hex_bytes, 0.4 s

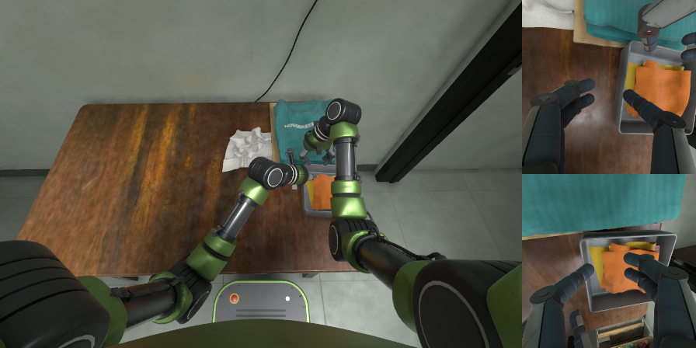R 205 733 475, 19 98 -2, 98 -19 2, 40, tips 0 -29 145, 12 28 147, -12 28 147. L 117 733 397, 15 91 39, 99 -16 -2, 38, tips 0 28 146, 12 -27 147, -12 -27 147. Base. Head 0 60. Camera 859, 0 87 50, 100 0 0

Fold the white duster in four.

81D7577E98398247D3AEB8008008008008008008008008008C35777F58A3715781B37800800800800800800800800800800800800800800
